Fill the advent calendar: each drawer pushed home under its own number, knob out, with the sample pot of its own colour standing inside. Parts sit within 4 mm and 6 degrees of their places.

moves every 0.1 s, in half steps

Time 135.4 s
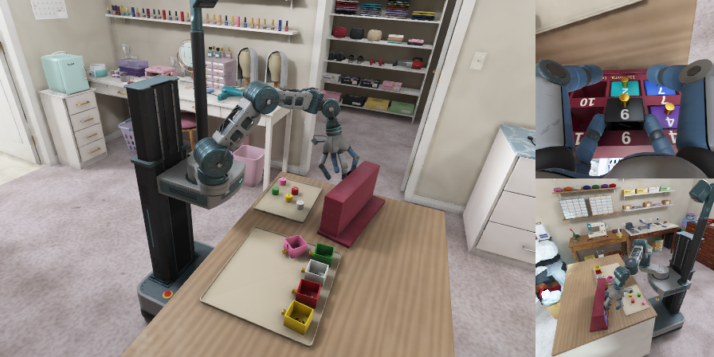C530 R583657532526594480596476514081t500450657i550500657m500550658r451500658e501582523

Rm500499499r500500499
Rt500497500i503500500m500500499r499500499
Rm500501499r498500500
Rm500502499r498500500
Rm500503500r497500500
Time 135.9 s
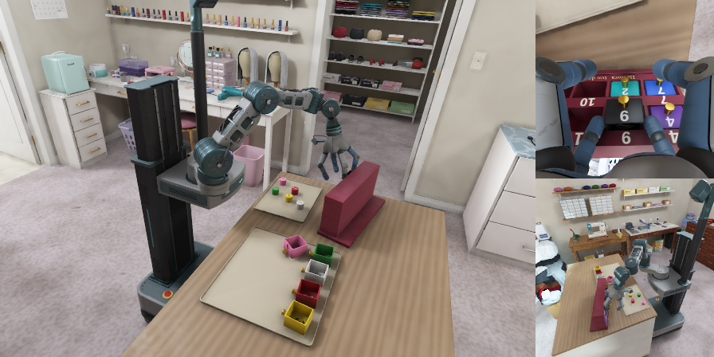C530 R583657532526594480596476514090t500443657i557500657m500552657r447500657e501582523

Rm500504500r497500500
Rm500504501r496500501
Rm500504501
hold
Rr499500500
hold
R498500502t500498500i502500500m500502500r498500500
R489500508
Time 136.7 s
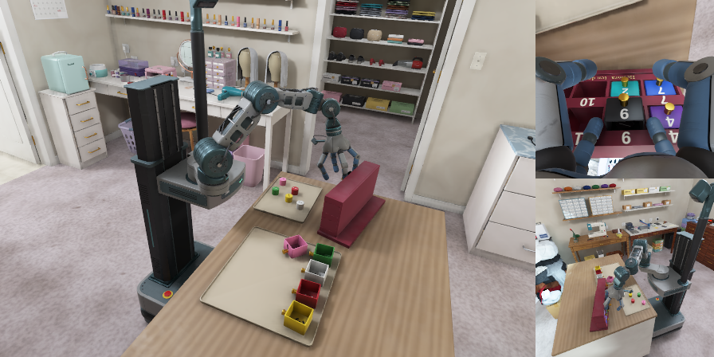C530 R583657532526594480596476514096t500443658i557500657m500557658r443500657e501582523

R480502517m500502500r498500500
R474508532500496500500
R478514545500490500500
R489522554498486500500
R501526552498484500500
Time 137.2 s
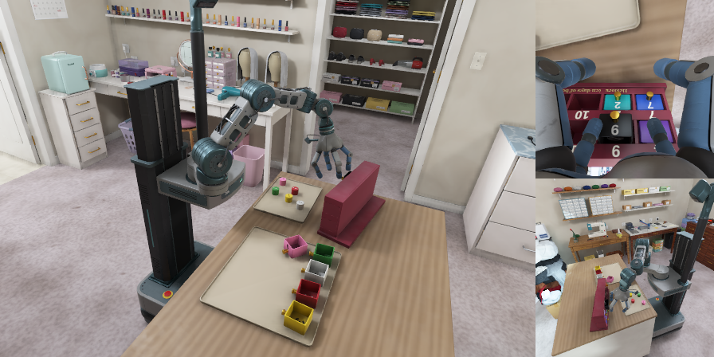C530 R578659541528594481595476520099t500441657i559500657m500559658r441500657e498581526

R512522531498488500500
R519512507500492500500e511518505
R526508486e518516498
R527510478e519510493
R524508483e518508496
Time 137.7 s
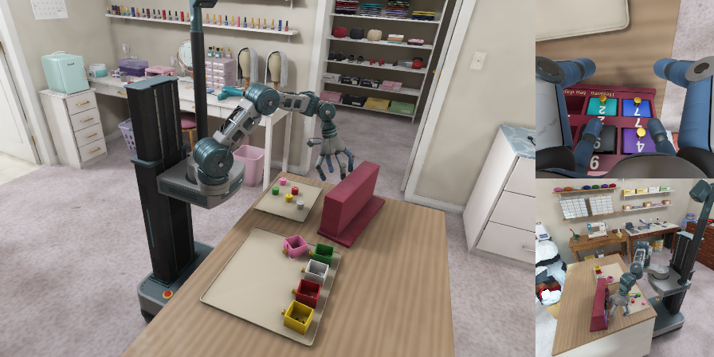C530 R583664543529594482594476526099t500441657i559500657m500559658r441500657e502585527

R516504488
hold
hold
R500502498t500501500i499500500m500499500r501500500
R482500500t500512500i488500500m500488500r512500500
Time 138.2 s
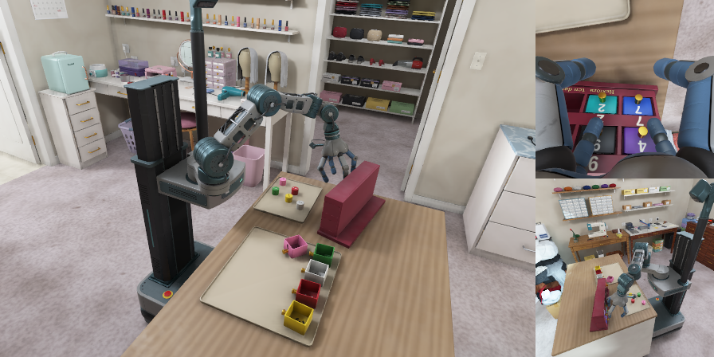C530 R584664542529594482594476526098t500441658i559500657m500559658r443500657e503586527

R460500502503498504500
R430502490506496511500t500512500i488500500m500488500r512500500
R411510472508496517500t500512500i488500500m500488500r512500500
R400514461511494519500t500512500i488500500m500488500r512500500
R396514460511494519500t500507500i489500500m500489500r510500500
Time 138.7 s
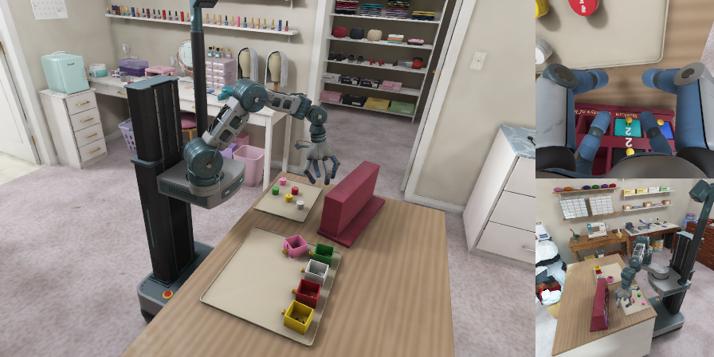C530 R564666536519598489595485528059t500462658i540500657m500540658r462500657e491580520

R395514458511494519500t500504499i495500499m500494499r505500499
R395516458511494521500t500503500i497500500m500496500r503500500
R399516457511494521500t500504499i496500499m500495498r505500499
R406514461511494519500t500508498i489500497m500488496r511500497e446488471
R429510469508496515500t500502500i498500500m500497500r502500500
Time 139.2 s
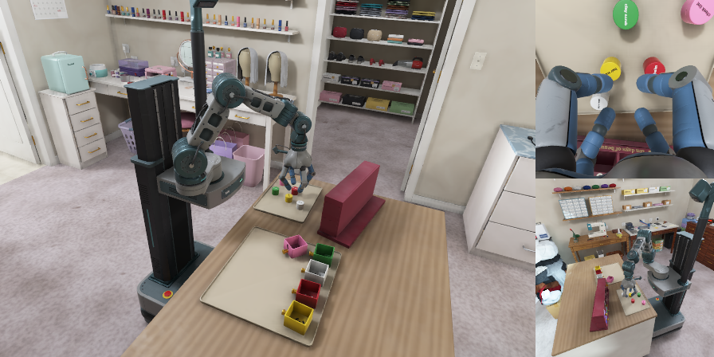C530 R538670526504600498594497533042t500469656i531500656m500530655r471500656e474574510

R453508482505496509500t500498501i502500501m500503501r497500501
R479506493503498506500i505500502m500506502
hold
R498498498
hold
hold
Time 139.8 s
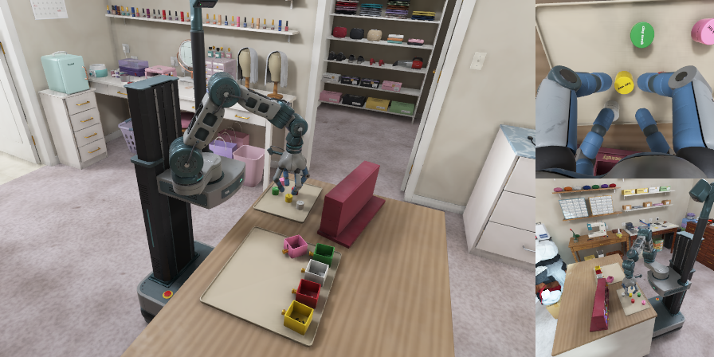C530 R533671524501600500594499534050t500465657i534500657m500534657r466500657e471573508

R500516498500500502500t500510500i490500500m500490500r504500500
R498532498
R498534500t500505500i495500500m500496500r504500500
R498526500t500503500i496500500m500496500r504500500
R500514500500500500500r504500500
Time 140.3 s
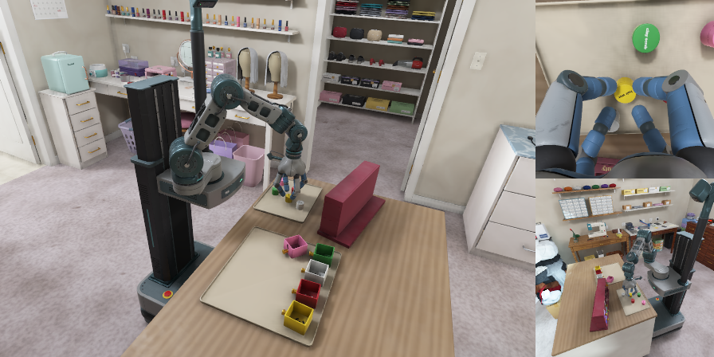C530 R533677524500600500594500534035t500473658i527500657m500527657r470500657e473575509

Rr504500500
Rt500502499i498500499r501500499
Rt500505498i493500498m500494498r506500498
Rt500505500i495500500m500496500r504500500
Rm500496501r503500501
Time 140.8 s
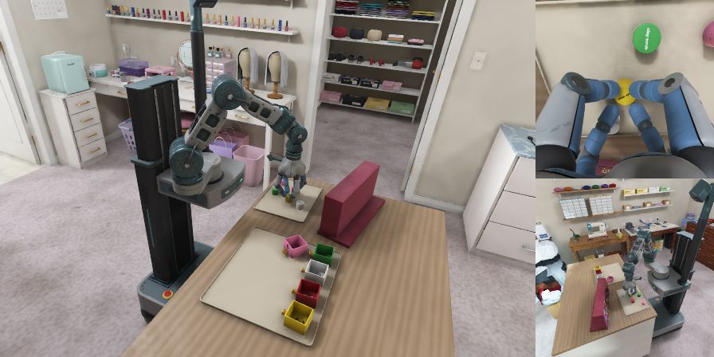C530 R533678524500600500594500534023t500479657i520500657m500521657r477500656e474575509

Rt500503501i498500501m500497501r502500501
Rt500504501i496500501m500496501r503500501
Rt500505500i496500500m500495500r504500500
Rt500506500i495500500m500495500r504500500
Rt500507499i494500499m500494499r505500500
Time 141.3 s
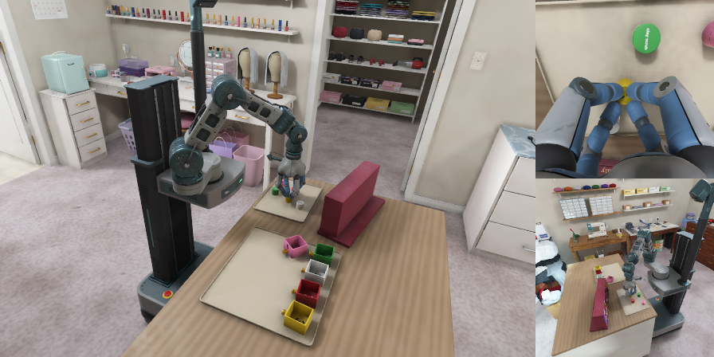C530 R533677524500600500594500534012t500485658i516500658m500516658r481500657e474575509

Rt500506500i495500500m500494500r505500500
Rt500500499i499500500m500497500r505500500
Rt500500499m500499499r505500500
Ri500500499r505500500
Rr505500500
Rt500503499i495500498m500495498r503500498
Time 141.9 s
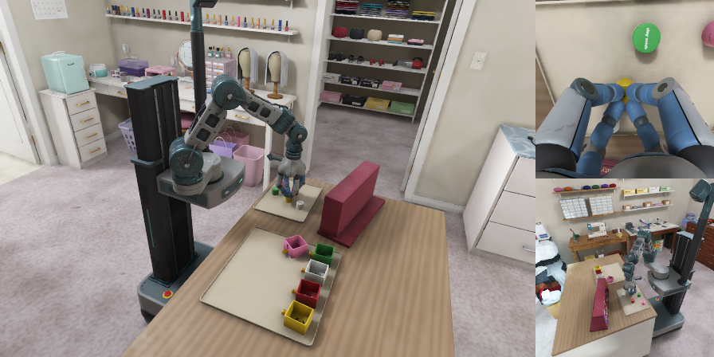C530 R533677524500600500594500533010t500485658i516500658m500514658r487500658e474575509

Rt500506497i490500496m500490496r507500496
Rr507500495
hold
hold
R499492496
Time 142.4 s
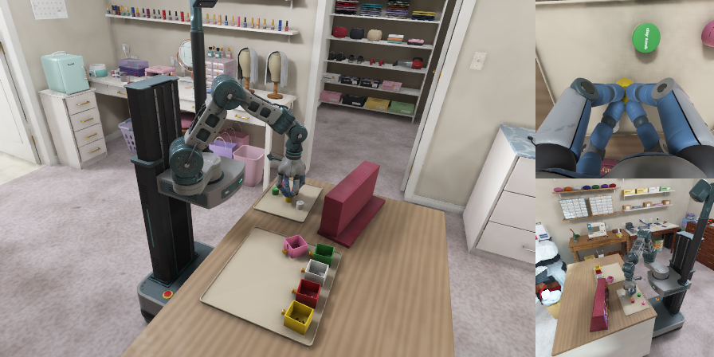C530 R533677524500600500594500534010t500486658i515500658m500514658r486500657e473575509

R498478486
R498472458
R500472425
R498478399498502500500
R498480385
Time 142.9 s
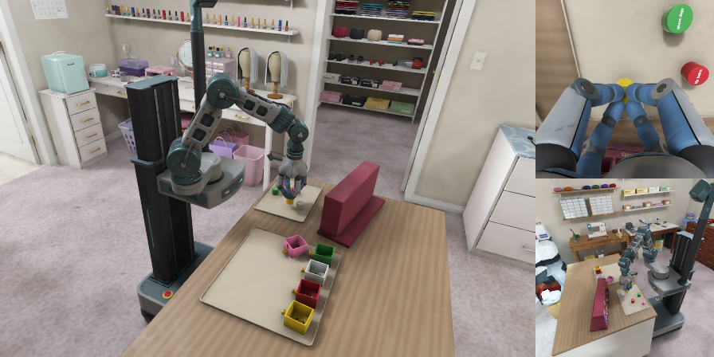C530 R533671510500600500594500533010t500486658i515500658m500514658r486500657e469572503

R497484379498502498500e483506466
R497484379498500498500
R498484381
R500482381498502498500
R498484381
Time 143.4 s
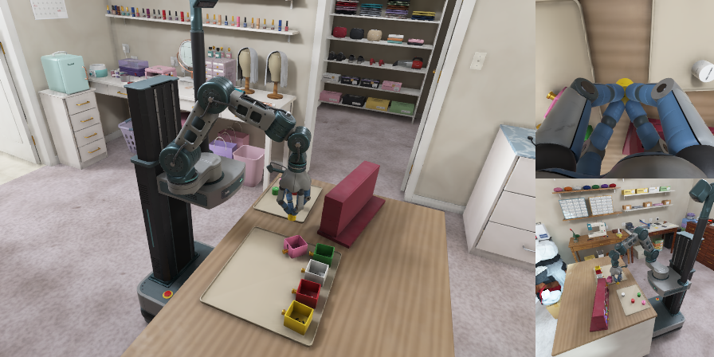C530 R533667478501600499595500532010t500486658i515500658m500514658r486500657e467574493

R496482381496502499500
R498484381
R499484379
R499484379
R498484381496502499500e517528451
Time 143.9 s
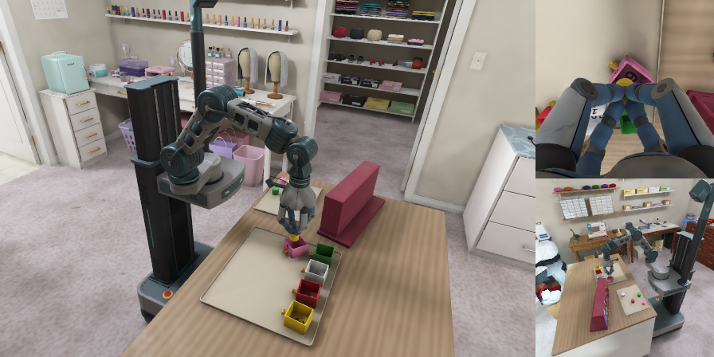C530 R532662446501600498595499532010t500486658i515500658m500514658r486500657e470577481

R498486381
R498490381
R500498381498502498500
R500506381
R498510381496502499500
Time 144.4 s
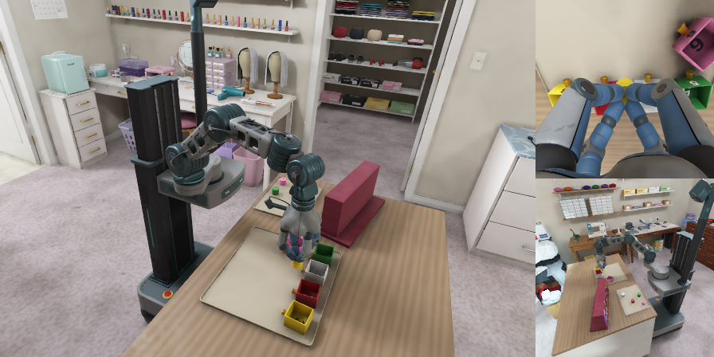C530 R532660415502600496595499530010t500486658i515500658m500514658r486500657e478587466

R500518383
R500522387
R499522393496502499500
R501518419
R501512449
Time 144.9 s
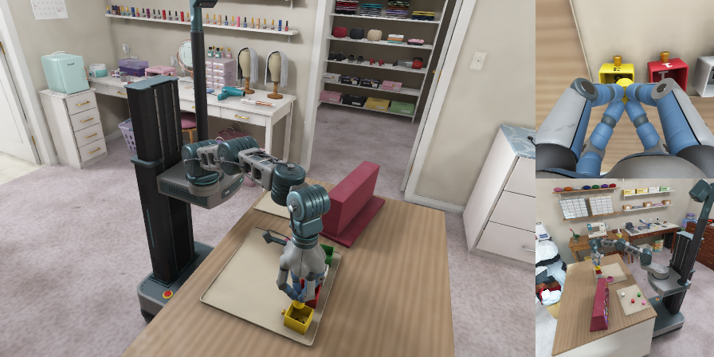C530 R531665387503600495596499529010t500486658i515500658m500514658r486500657e489604450

R503506477
R503502492
hold
hold
hold
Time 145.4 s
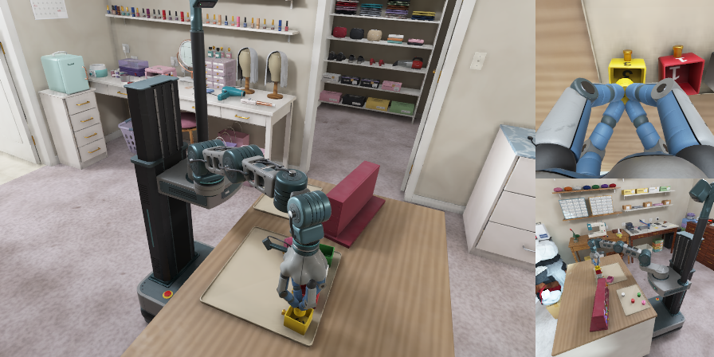C530 R531666384503600494596499529010t500486658i515500658m500514658r486500657e491608448

hold
R501512504
R503524504e490506499
R501530504e486512500
R500532502e490510499
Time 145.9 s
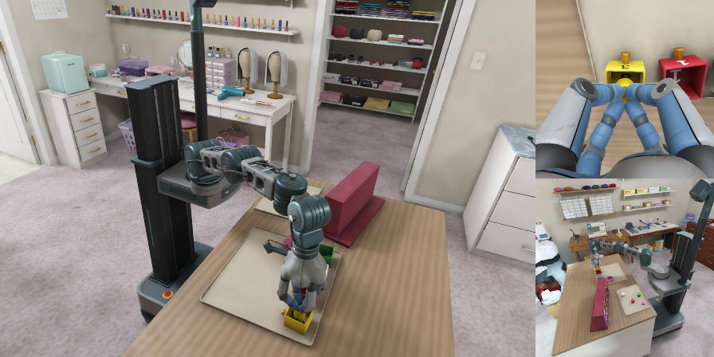C530 R532670384503600494596499529010t500486658i515500658m500514658r486500657e490608448

R500530502500500498500
R502524500
R500518500
R500512500
Rt500503498i494500496m500494496r505500497
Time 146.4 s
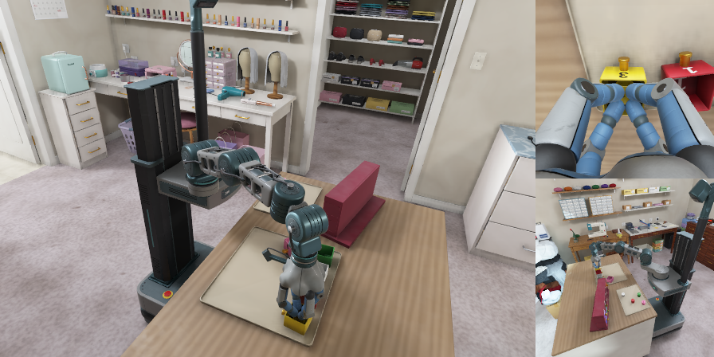C530 R532676384504600494596498529010t500486658i515500658m500514658r486500657e488610448

Rt500499499i500500498m500500498r499500499
Rt500496500i504500499m500504499r495500500
Rt500495501i504500500m500505500
Rt500496501r495500501
Rr498500500
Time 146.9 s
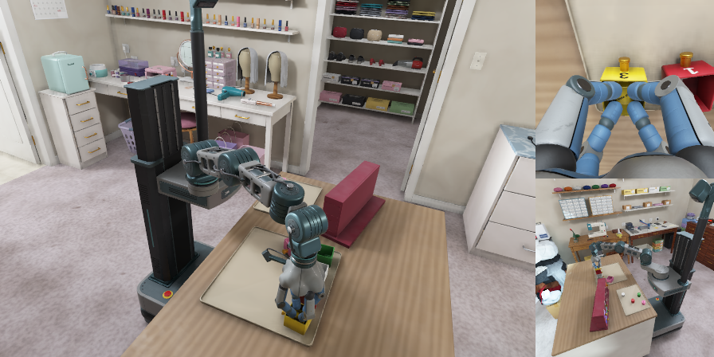C530 R532676384504600494596498529017t500482658i518500657m500518657r482500657e488610448

Rr499500500
hold
hold
R500492500
R500484500
R494476503500502500500
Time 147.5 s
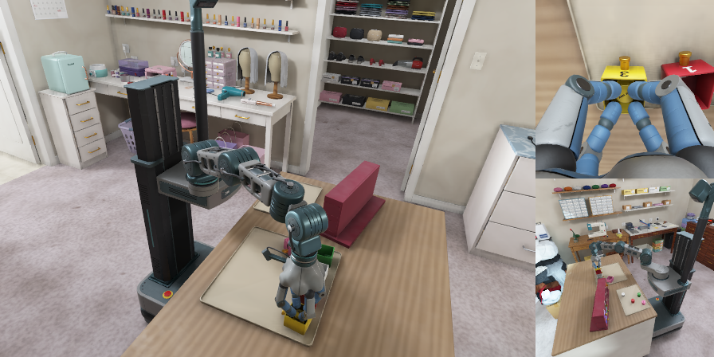C530 R532675384504600494596498529019t500481658i519500657m500519658r481500657e488609448

R485474506497502496500t500495500i506500500m500505500r494500500
R460486518494500487500t500483500i518500500m500517500r483500500
R439500529493500477500t500472500i529500500m500528500r471500500
R438508533494500475500t500472500i533500500m500533500r467500500e383452528
R454510529497498478500t500477500e411468525
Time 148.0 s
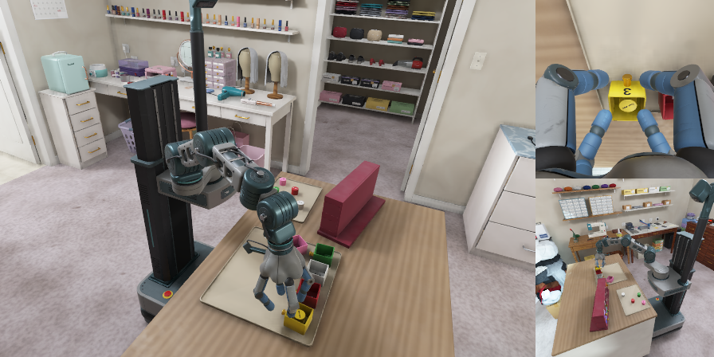C530 R521672389516598488595488528068t500456658i543500658m500543658r457500658e468597453

R476508517498498488500t500487499e454482515
R491502505
hold
hold
hold
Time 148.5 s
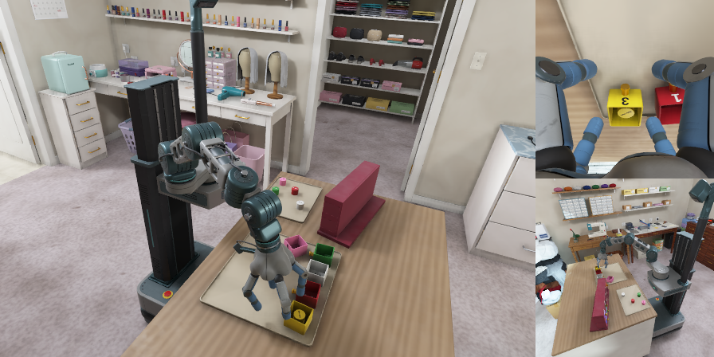C530 R518673391521597488594483529095t500443657i556500657m500557658r443500657e462595455

R498516502500500498500
R498532502
R498534500
R500526500
R500516500
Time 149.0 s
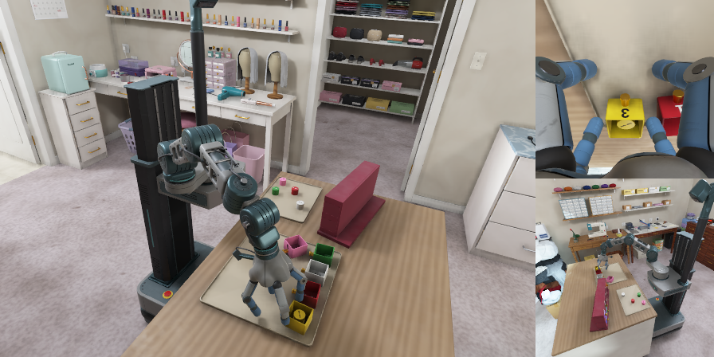C530 R518679391522597488594482529095t500443657i557500657m500557658r443500657e462597454

hold
hold
Rt500506500i494500500m500494500r506500500
Rt500502500i497500500m500497500r503500500
Rt500506500i491500499m500491499r509500499
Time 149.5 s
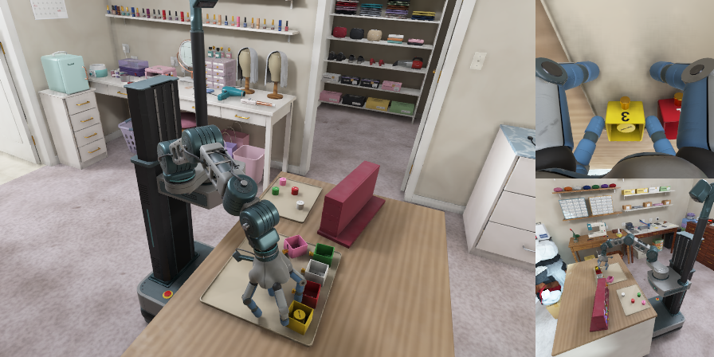C530 R518680391522597488594482529088t500446657i553500658m500554658r446500657e462597454

Rt500505500i495500500m500495500r505500500
Ri495500500m500495500r505500500
Rt500505500i497500500m500501500r499500500
Rt500503500i495500500m500494499r506500500
Rt500507499i488500498m500486498r513500498
Rt500510497i482500495m500479495r521500495
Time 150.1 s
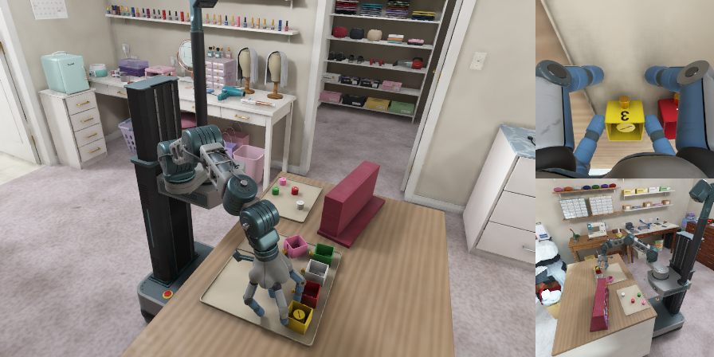C530 R518680391522597488594482529077t500454657i544500657m500550658r450500657e462597454

Ri485500496r519500496
Rt500496501i508500502m500497500r504500500
Rm500497500
Rm500496500r505500500
Ri506500501m500494500r506500500
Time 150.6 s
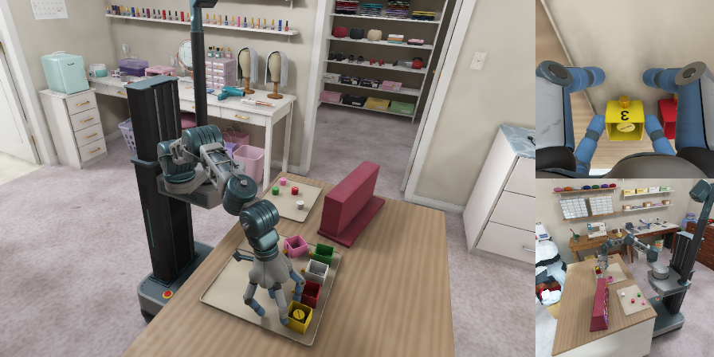C530 R518680391522597488594482529077t500454657i544500657m500550658r450500658e462597454

Rr507500499
Rm500493499
R500494500500500498500m500492499r508500499
R502482500497500492500m500491499r509500499
R502466500497500492500
R500450502497500494500m500490498r510500499
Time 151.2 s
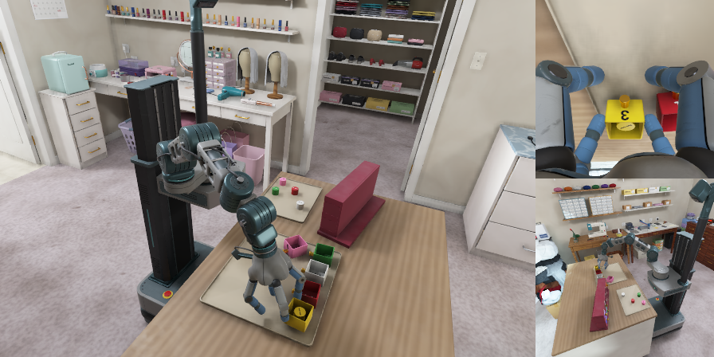C530 R518676391526596486593479530077t500454657i546500658m500550658r450500658e460595455

R500448500
R498460502m500489498r511500499
R500476500m500488498
Rr512500498
Rm500488497r513500497
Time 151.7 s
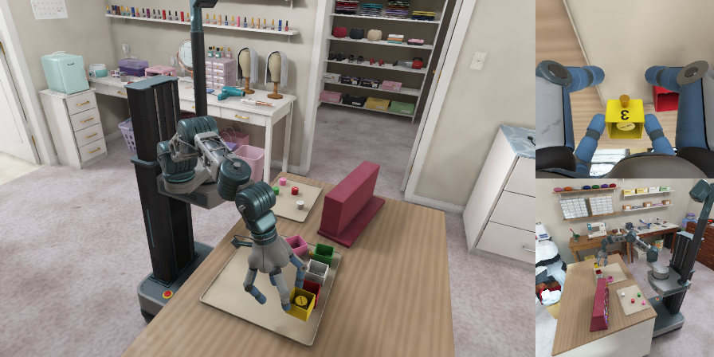C530 R518668391527595486593478530077t500454657i546500658m500549658r451500658e459591457

Rm500487497
Rm500486497r514500497
R500498502t500498500i502500500m500488497r512500497
R502498518
R503498538
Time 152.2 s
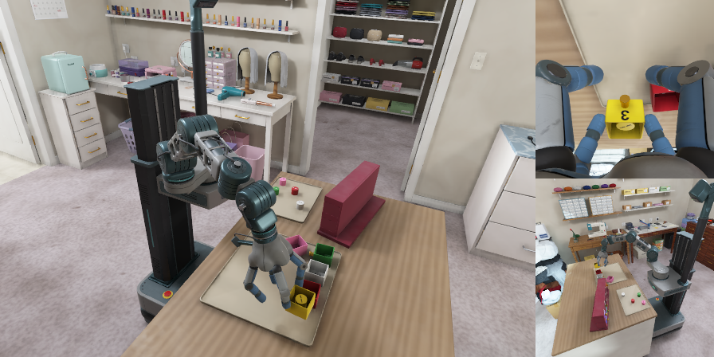C530 R519668393527595486593478530078t500452657i548500658m500549658r451500658e459591458

R506498572500502500500m500487497r512500497e484476547
R510498602500504500500
R511498622500504500500
R512496628500504500500
R511498626500504500500
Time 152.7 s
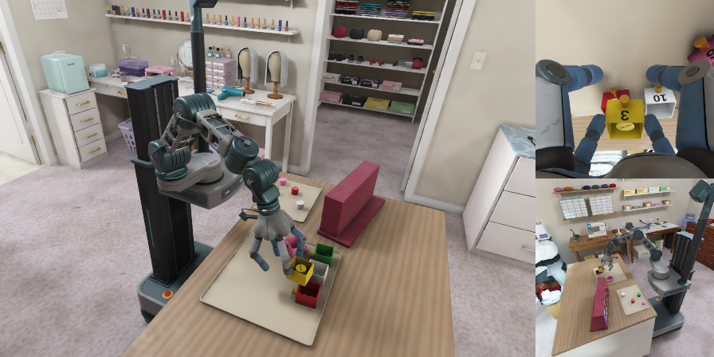C530 R521667422527595484594478526078t500452657i548500658m500549657r451500657e454581475

R511498626502504502500m500487497r513500497
R512498628502504502500
R512498628500504500500e483478567
R512498628500504500500m500486498
R513498625502504502500
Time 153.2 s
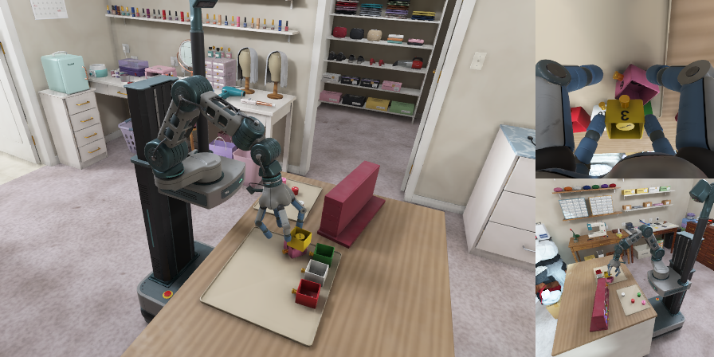C530 R524667455526595483595478522078t500452657i548500658m500549657r451500657e449573493

R521500622502504502500
R527502619500504502500r513500497
R536504616500504500500
R549508608500504500500r514500497
R560510599500504500500m500485497
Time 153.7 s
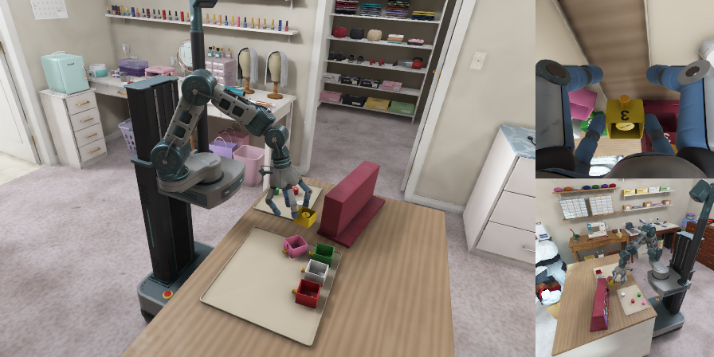C530 R533668485525595482596479518078t500452657i548500658m500549658r451500657e453571503

R565512590
R554510567502502500500
R534508542e539504505
R517504518
R507502505500500500500r514500498
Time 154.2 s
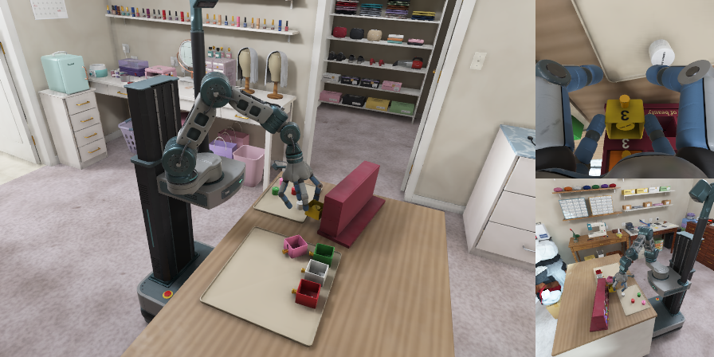C530 R543670498524595482596479516078t500452657i548500658m500549658r451500657e465573506

R500498500m500484497
hold
hold
Rr515500497
R502502500
R502506498497500496500r516500497
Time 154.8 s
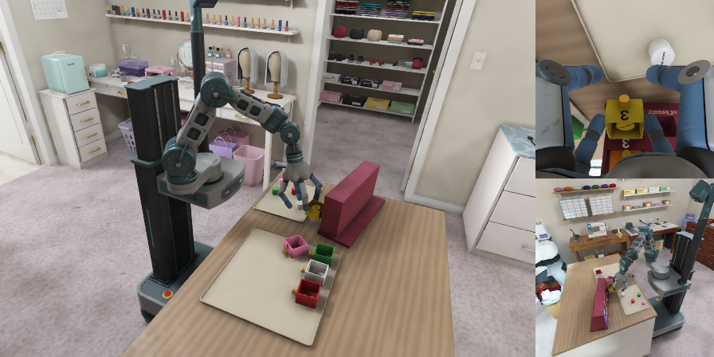C530 R543670498524595482596479516078t500452657i548500658m500549658r451500658e465573506

R506510497495500495500
R505514495493500493500
R507516495495500493500m500484496
R507512495
R507508495r517500497
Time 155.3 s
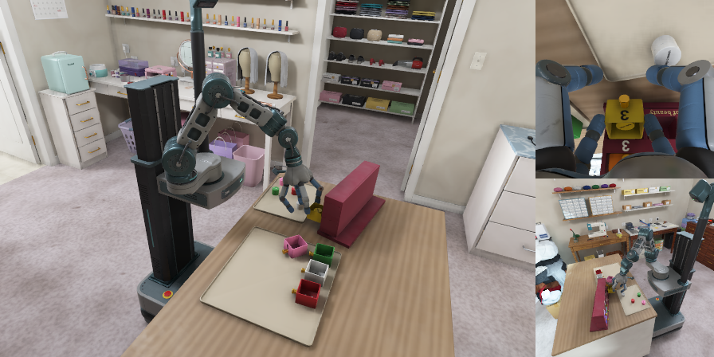C530 R545673497529593478595475517078t500452657i548500658m500548658r451500658e466574507

R509506495
R509502493500500502500
R509496493503500504500r517500496
R511492490505500505500
R514490488505500507500
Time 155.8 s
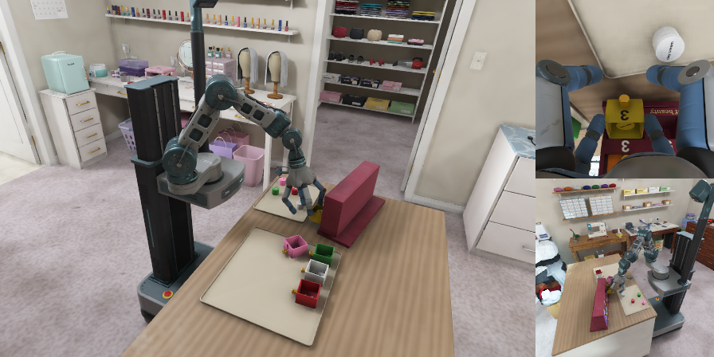C530 R547673495527594480596476517078t500452657i548500658m500549657r451500658e469574505

R518494487505500505500r517500496
R522496485
R520500485r517500496
R515502490
R507500495
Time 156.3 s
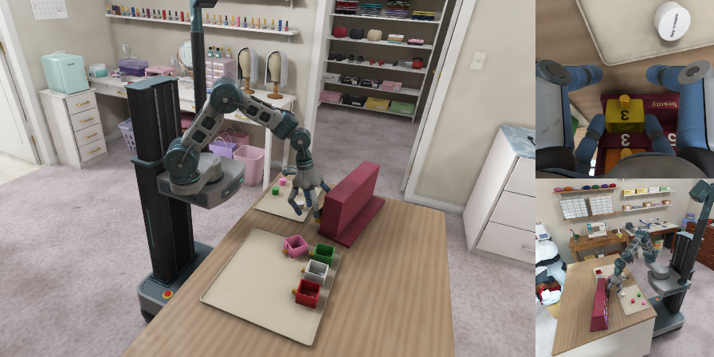C530 R552673492524595482596479516078t500452657i548500658m500549657r451500658e473576503

Rr518500496
hold
R500500500
hold
Rt500494500i507500500m500490497r512500497
Rt500489500i512500500m500496498r505500498
Rm500498499r503500498
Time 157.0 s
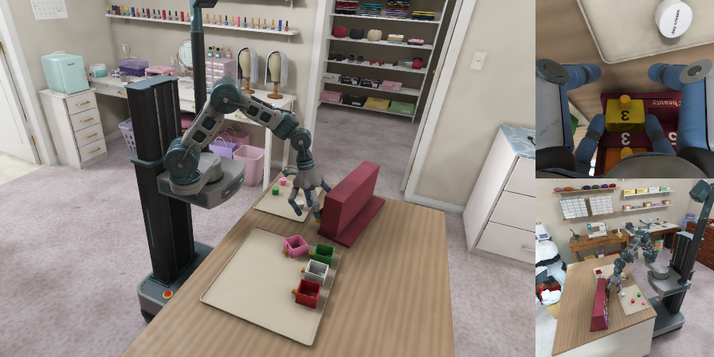C530 R552673491524595482596478516084t500447657i553500658m500550657r451500657e473576503

Ri507500500m500499499r501500499
Rm500500499r499500500
Rm500502500r498500500
Rm500503500r496500500
Rm500504501r495500500
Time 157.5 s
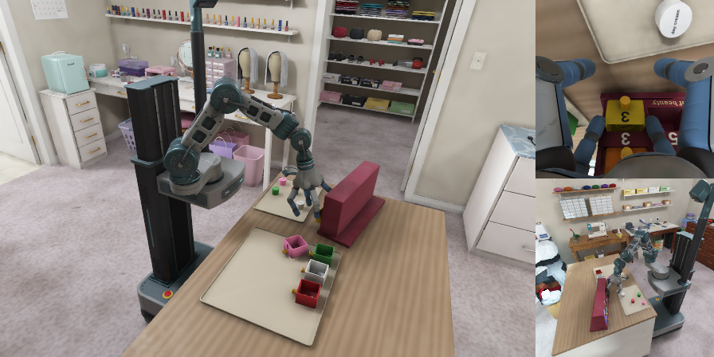C530 R552673491524595482596478516093t500441657i559500658m500553657r448500657e473576503

Rm500505501r494500501
Rm500505501r494500501
hold
R500500500500500502500m500503500
hold
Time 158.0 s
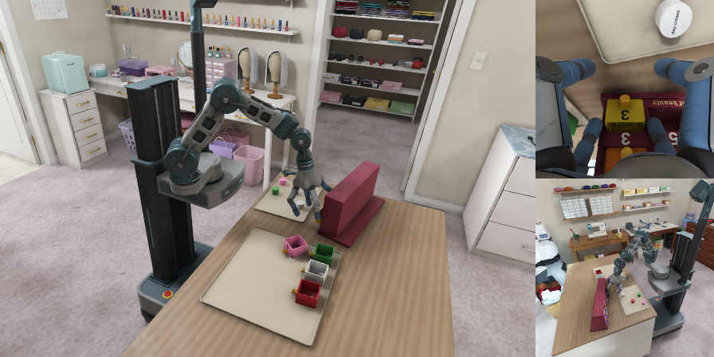C530 R552673491524595482596479516098t500441657i559500658m500558658r441500658e474576503

Rr499500500
hold
hold
R491500507
R478500515
R463506513500502498500
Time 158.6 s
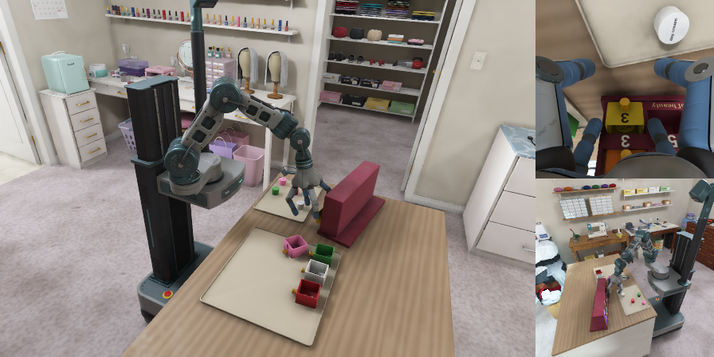C530 R550673493524595482596479516099t500441657i559500658m500560657r441500658e472575504

R452512507500506500500
R447520495500508500500
R451524485500510500500
R473520478500508500500
R497514478
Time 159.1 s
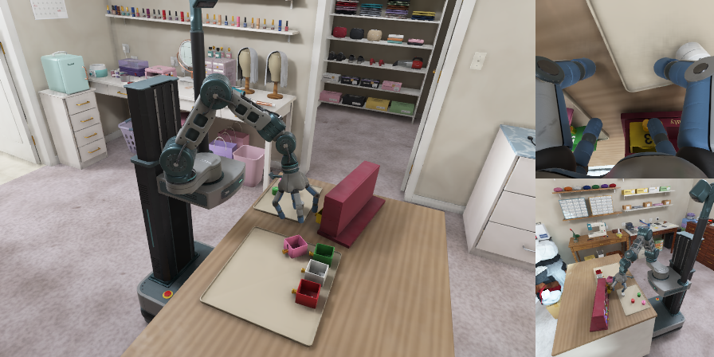C530 R539677491523595480597478510100t500441657i559500658m500560657r441500658e466573504

R517510477500502500500
R527510478e521516493
R526508480e519514493
R516504488e512510496
R509500495
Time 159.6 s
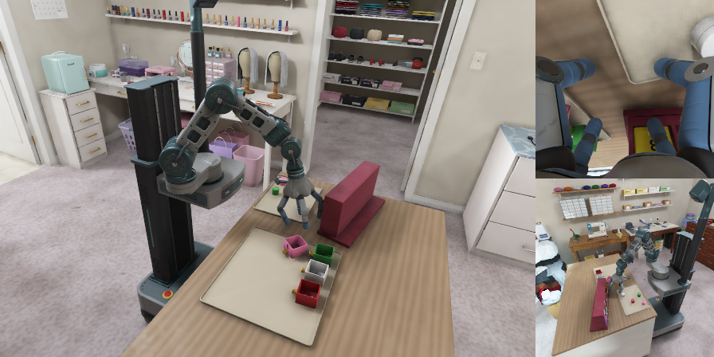C530 R544680486523595480597478509097t500441657i559500658m500557657r441500658e470576502

hold
hold
R484496516500498502500t500512500i488500500m500489500r512500500
R465488541501492506500m500488500
R448480574501482510500t500512500i488500500m500488500r512500500
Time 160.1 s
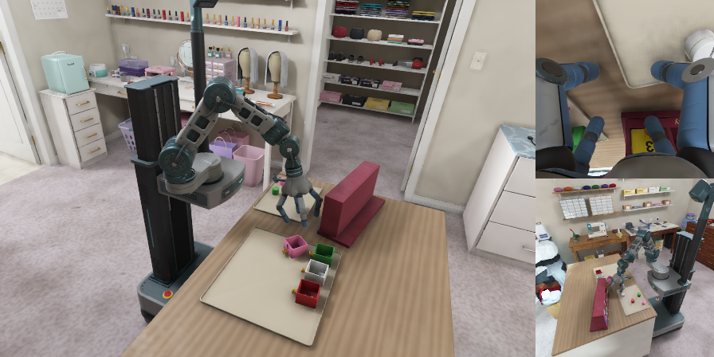C530 R542679488523595480597479511088t500446657i555500658m500553657r445500658e467575504

R443474595504476514500t500512500i488500500m500488500r512500500
R444474609504470518500t500512500i488500500m500488500r512500500e472472516
R451476614504468518500t500508500i491500500m500493500r509500500e487474510
R464482616506468517500t500503499i493500498m500494498r507500498e505480505
R474486619508468517500t500503500i495500500m500497500r505500500
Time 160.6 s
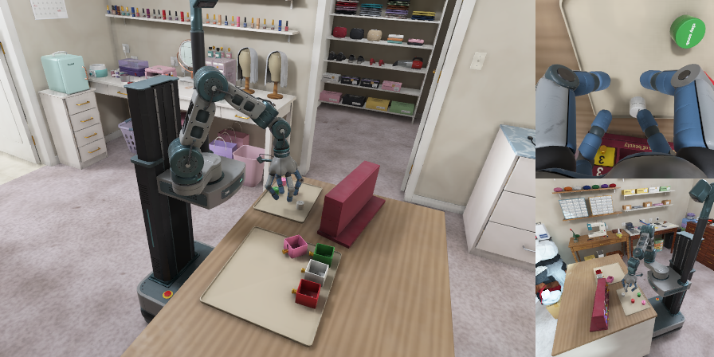C530 R527672517514598489593491536055t500463657i538500658m500537657r462500658e461568507

R489490621508468517500t500504499i494500498m500494498r506500498
R501494625508466517500t500508498i488500497m500488497r512500497e556504527
R513498623508468515500t500501500i497500500m500498500r503500500
R520500614508470513500t500504499i493500498m500494499r507500498
R514500587507478509500t500497502i506500502m500506503r494500502
